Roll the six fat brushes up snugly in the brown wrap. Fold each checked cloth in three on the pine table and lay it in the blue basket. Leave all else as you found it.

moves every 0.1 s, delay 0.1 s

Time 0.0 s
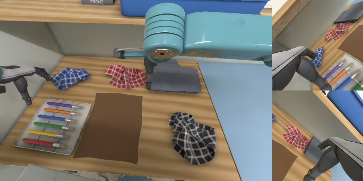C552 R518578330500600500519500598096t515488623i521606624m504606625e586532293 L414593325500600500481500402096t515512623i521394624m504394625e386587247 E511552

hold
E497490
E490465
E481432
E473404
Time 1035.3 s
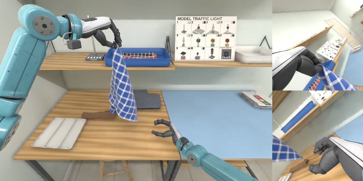C534 R531635361406518530531500595049t515515624i521579625m504579625e603602267 L487531368545577544444563446000t515457623i521446625m504446624e418562300 E500534

R501501504 L500500500500507500500
R501500503500499501500 L500500500500504500500
L500500500500502500500
hold
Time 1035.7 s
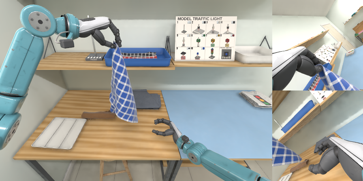C534 R532635362406517529529500596049t515515624i521579625m504579625e603599270 L487531368549577540440563452000t515457623i521446625m504446624e418561301 E500534

hold
hold
hold
hold
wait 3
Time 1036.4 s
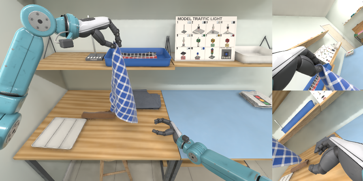C534 R532635362406517529529501596049t515515624i521579625m504579625e603599270 L487531368549577540440563452000t515457623i521446625m504446624e418561301 E500534

hold
hold
hold
hold
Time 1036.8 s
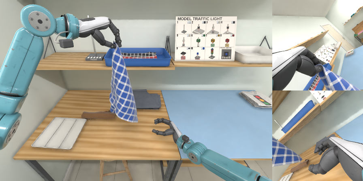C534 R532635362406517529529501596049t515515624i521579625m504579625e603599270 L487531368549577540440563452000t515457623i521446625m504446624e418561301 E500534

hold
hold
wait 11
Re496506494
Re493510491
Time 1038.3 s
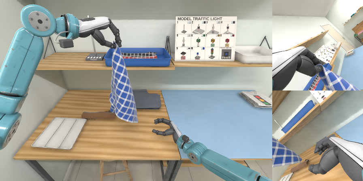C534 R532635362406517529529500596049t515515624i521579625m504579625e603600269 L487531368549577540440563452000t515457623i521446625m504446624e418561301 E500534

Re493510491
Re494508493
Re495507494
Re494507494
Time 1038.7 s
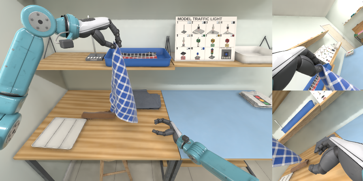C534 R532635362406517529529501596049t515515624i521579625m504579625e600604266 L487531368549577540440563452000t515457623i521446625m504446624e418562301 E500534

hold
Re494506495
hold
Re493507494
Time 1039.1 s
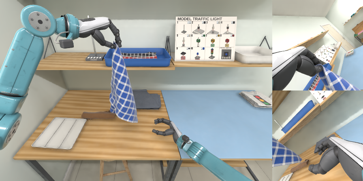C534 R532635362406517529529501596049t515515624i521579625m504579625e598606264 L487531368549577540440563452000t515457623i521446625m504446624e418562301 E500534

hold
Re492507494
Re491508494
Re490508494
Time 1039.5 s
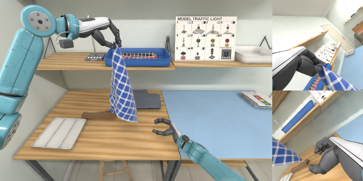C534 R532635362406517529529501596049t515515624i521579625m504579625e595609261 L487531368549577540440563452000t515457623i521446625m504446624e418562301 E500534

Re490507494
Re488507494
Re486508493
Re483509493
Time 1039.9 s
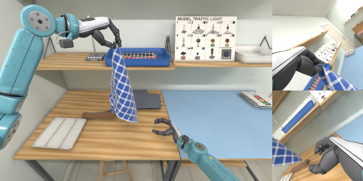C534 R532635362406517529529501596049t515515624i521579625m504579625e590612259 L487531368549577540440563452000t515457623i521446625m504446624e418562301 E500534

Re483509493
hold
hold
hold
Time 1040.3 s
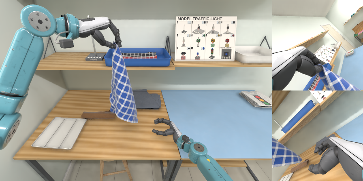C534 R532635362406517529529501596049t515515624i521579625m504579625e585614257 L487531368549577540440563452000t515457623i521446625m504446624e418561301 E500534

R499500500t500502500
R497500500500501500500t500506500i500497500m500499500
R495499500499503500500t500501500i500498500m500498500
R494500500498504500500t500503500i500498500m500499500
R495500500498505500500t500498500
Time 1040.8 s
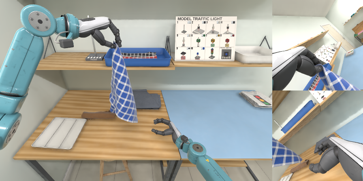C534 R530635362407517532533502594044t515518624i521577625m504578625e589613258 L487531368549577540440563452000t515457623i521446625m504446624e418561301 E500534

R493500500498505501500
R492500500497505501500
R493500500497506501500
R493500500497506501500
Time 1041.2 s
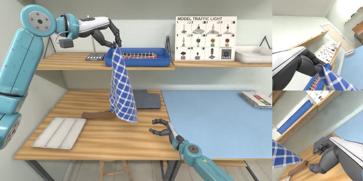C534 R527635363409517538539505592045t515517624i521577625m504578625e593611260 L487531368549577540440563452000t515457623i521446625m504446624e418561301 E500534

R493500499497505501500
R492499500498505500500e499498504
R492500500498505500500e496500502
R492500500497505501500e495501502
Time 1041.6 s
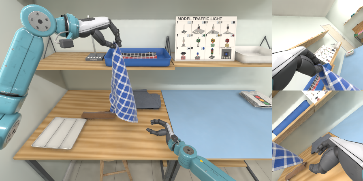C534 R524635363412518544546509588046t515517624i521577625m504578625e593610261 L487531368549577540440563452000t515457623i521446625m504446624e418562301 E500534

R492500500497506501500
R492500500498506500500
R492500500498505500500
R492500500497505501500e490504499
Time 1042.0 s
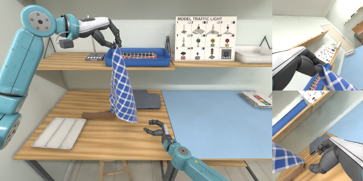C534 R521635363416519551554513583046t515517624i521577625m504578625e590611262 L487531368549577540440563452000t515457623i521446625m504446624e418562301 E500534

R492499500497505501500e488506497
R492500501498505500500e487506497
R492499502498505500500e486505499
R491499503498504501500e485504499
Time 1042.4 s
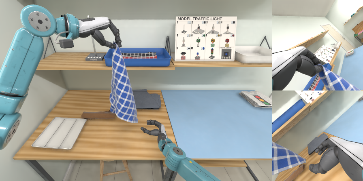C534 R518635364420521556559516579046t515517624i521577625m504578625e584613261 L487531368549577540440563452000t515457623i521446625m504446624e418561301 E500534

R490499503498503501500e485503500
R490499504499503500500e484503501
R490498506499503500500e484503502
R490498507
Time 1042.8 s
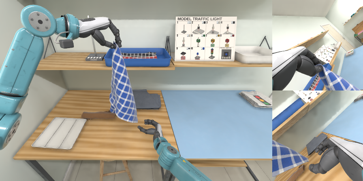C534 R514635365423521560563518575046t515517624i521577625m504578625e578615262 L487531368549577540440563452000t515457623i521446625m504446624e418562301 E500534

R489497508499501500500
R488498509
R488498509
R489497509
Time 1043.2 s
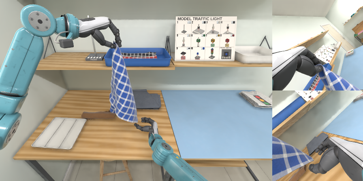C534 R508634369423522560564519574046t515517624i521577625m504578625e572614265 L487531368549577540440563452000t515457623i521446625m504446624e418561301 E500534

R491497507
R493498506
R495499504
hold
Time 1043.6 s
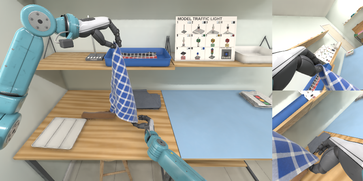C534 R505633372423522560564519574046t515517624i521577625m504578625e569613267 L487531368549577540440563452000t515457623i521446625m504446624e418561301 E500534

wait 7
Rt500504500i500497500m500499500
Rt500502500i500498500m500498500
Rt500502500m500499500
Rt501506500i500496500m500498500
Rt500499500i501500500m500501500
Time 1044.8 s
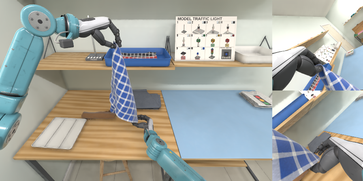C534 R505633372423522560564519574042t515519624i521575625m504576625e569613267 L487531368549577540440563452000t515457623i521446625m504446624e418561301 E500534

Rt500503500i500497500m500499500
Rt500501500m500498500
Rm500496500
Rm500496500
Rt500502500i500498500m500501500
